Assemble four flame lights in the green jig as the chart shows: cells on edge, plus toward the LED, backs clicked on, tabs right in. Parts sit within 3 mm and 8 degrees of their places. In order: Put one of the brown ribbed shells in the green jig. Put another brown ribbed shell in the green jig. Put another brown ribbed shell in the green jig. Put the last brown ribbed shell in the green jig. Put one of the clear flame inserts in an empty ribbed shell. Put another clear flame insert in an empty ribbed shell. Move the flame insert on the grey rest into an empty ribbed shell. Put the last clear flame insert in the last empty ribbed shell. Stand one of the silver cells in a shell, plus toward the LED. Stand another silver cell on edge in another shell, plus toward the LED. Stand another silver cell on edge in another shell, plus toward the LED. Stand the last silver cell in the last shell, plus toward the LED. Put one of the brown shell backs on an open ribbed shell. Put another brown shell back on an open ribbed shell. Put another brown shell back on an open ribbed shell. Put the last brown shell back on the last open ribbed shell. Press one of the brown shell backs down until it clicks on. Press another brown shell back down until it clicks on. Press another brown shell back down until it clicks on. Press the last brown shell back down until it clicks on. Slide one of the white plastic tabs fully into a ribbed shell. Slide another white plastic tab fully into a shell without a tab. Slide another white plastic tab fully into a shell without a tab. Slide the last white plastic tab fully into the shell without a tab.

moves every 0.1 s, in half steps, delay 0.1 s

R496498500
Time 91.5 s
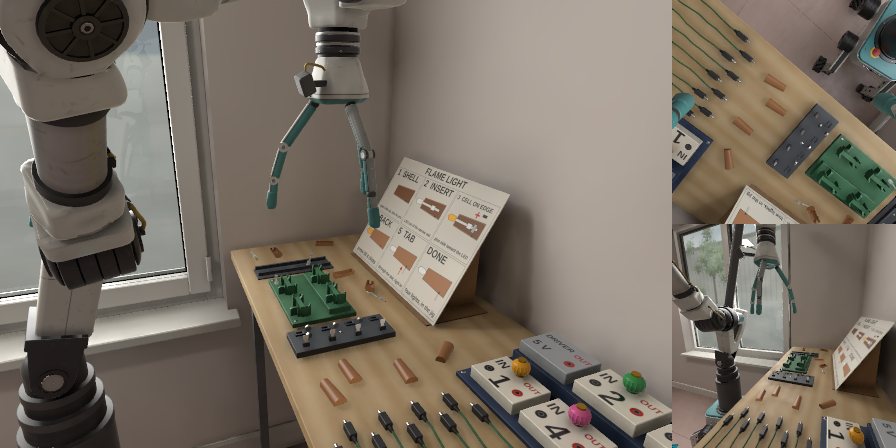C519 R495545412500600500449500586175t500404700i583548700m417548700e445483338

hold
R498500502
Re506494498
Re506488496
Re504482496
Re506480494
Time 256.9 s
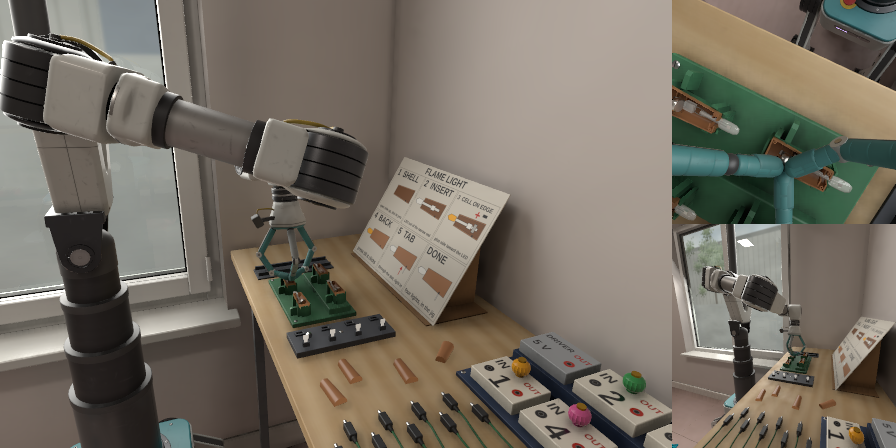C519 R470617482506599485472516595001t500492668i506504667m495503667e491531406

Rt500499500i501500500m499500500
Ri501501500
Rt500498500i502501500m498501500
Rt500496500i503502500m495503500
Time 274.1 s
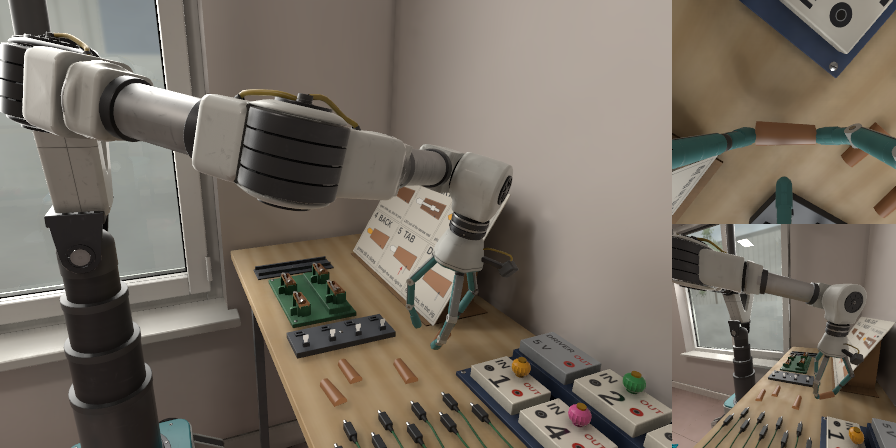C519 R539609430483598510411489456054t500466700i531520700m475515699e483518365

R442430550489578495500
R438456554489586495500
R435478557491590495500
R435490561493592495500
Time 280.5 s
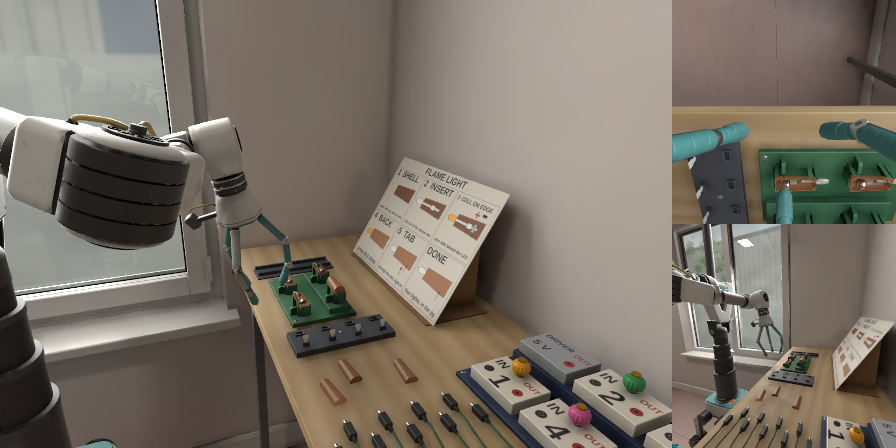C519 R459600450520598507515489598073t500457700i537522700m464521700e445524354

hold
hold
hold
hold
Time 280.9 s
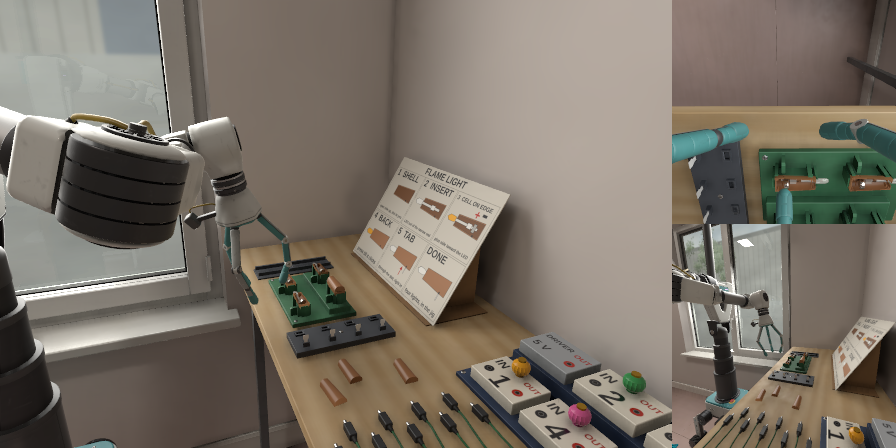C519 R458599450520598508515489598073t500457700i537522700m464521700e445524354

R516498486t500502499i497498499m503498499
R540498468500498500500t500505499i494496499m506496499
R571498444500496500500t500502500i498499500m502499500
R593498427500496500500i501501501m498501501
R610498415500494500500
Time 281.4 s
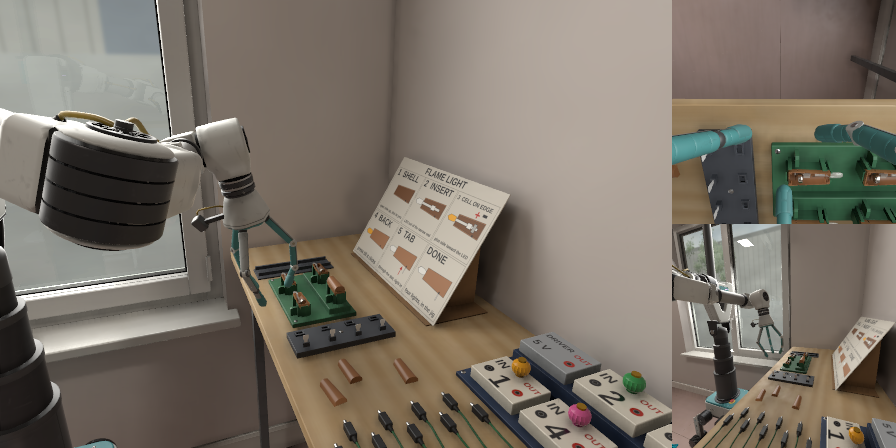C519 R464599446520598508514489598064t500460699i533519699m468519699e443522349

R617498410500494500500i501501500
R619500408500494500500e476476453
R617508408500494498500
R610528415
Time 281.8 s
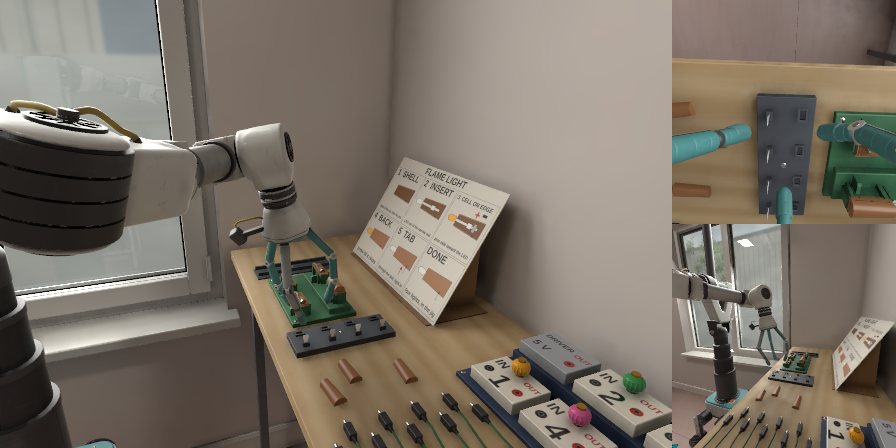C519 R484600430519598509510489599068t500459699i535521700m465520700e438519339

R597548425500496498500
R573554442
R549548461
R524530481
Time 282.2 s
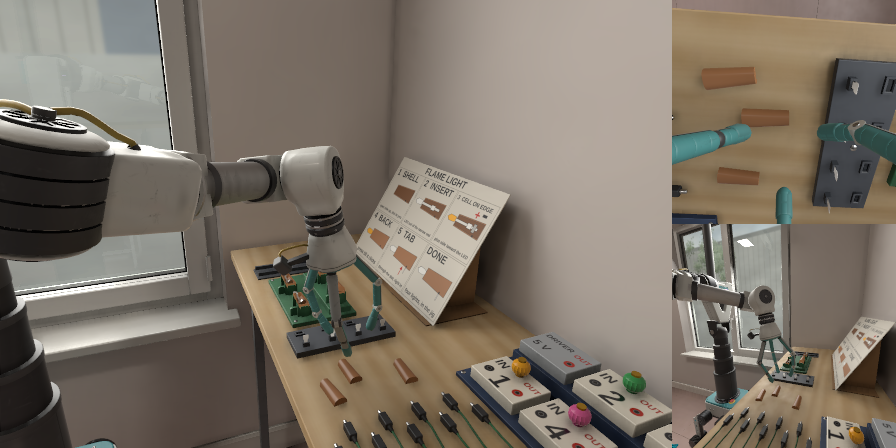C519 R502607417519598509508489599068t500459699i535521700m465520700e436519336

R509514493
hold
hold
R496496503500498500500
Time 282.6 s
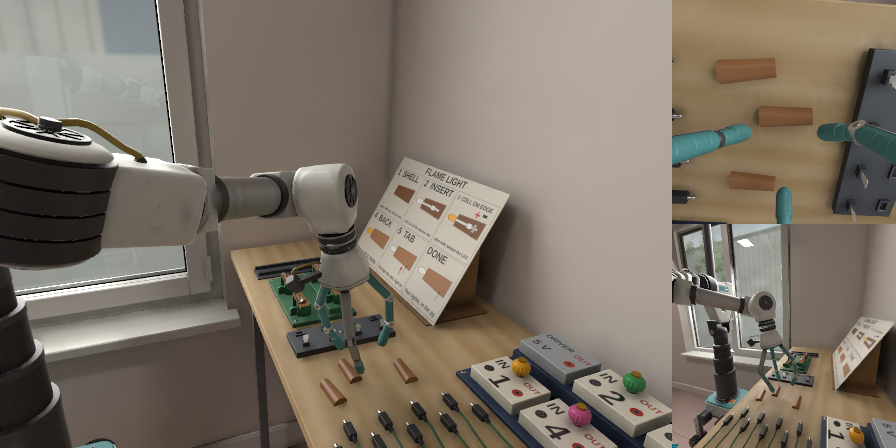C519 R506611414519598509508489599068t500459699i535521700m465520700e436520337

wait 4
R498498500
hold
R498498498
hold
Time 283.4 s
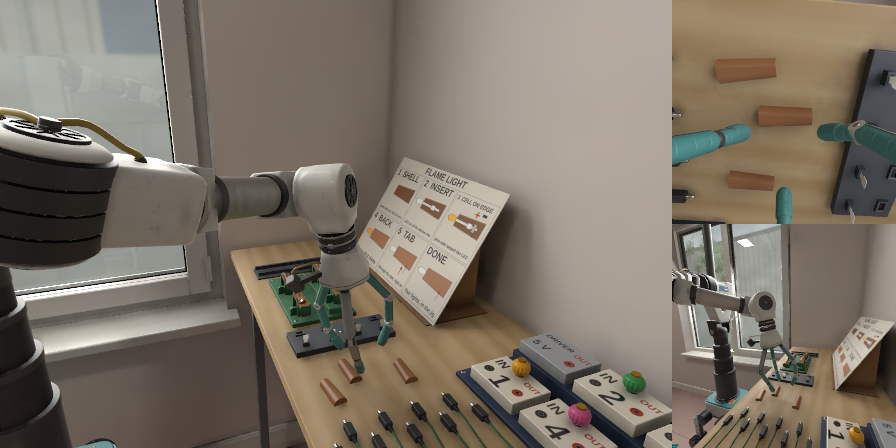C519 R506611414519598509507489599068t500459699i535521700m465520700e436520337

hold
hold
R496510503
R494524503
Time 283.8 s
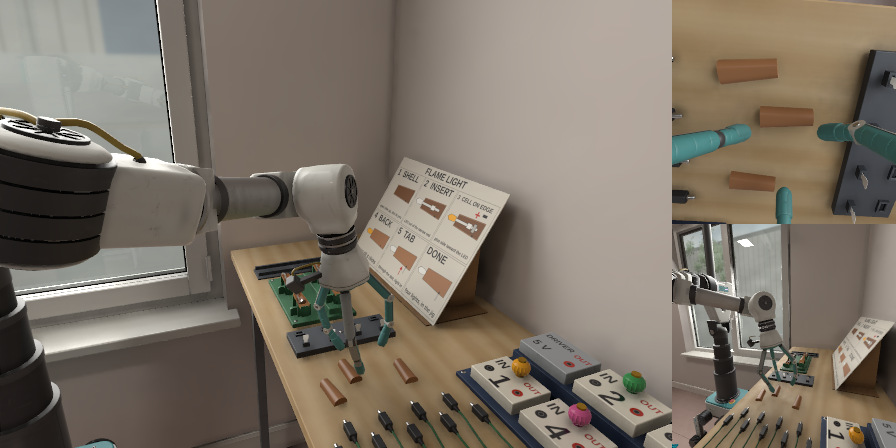C519 R506611414519598509507489599068t500459699i535521700m465520700e436520336

R494534503
R494532501
R496520501
hold
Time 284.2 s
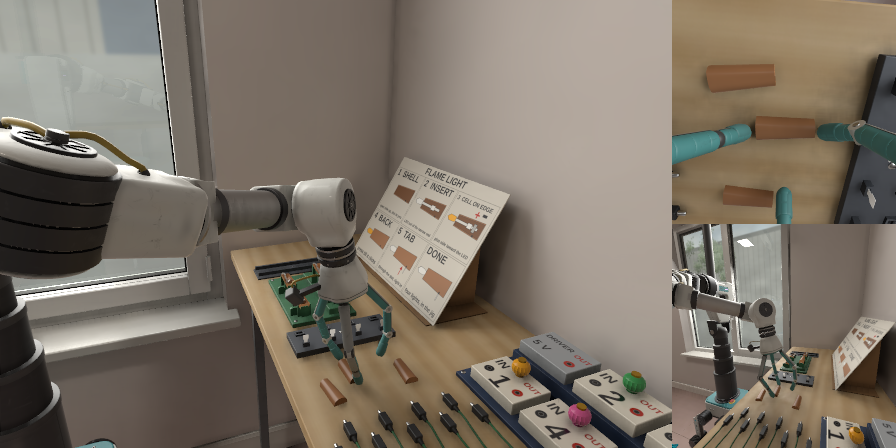C519 R505617414519598509507489599068t500459699i535521700m465520700e436523337

hold
hold
Rt500505500i496497500m505497500
hold
Rt500505500i496497500m505497500
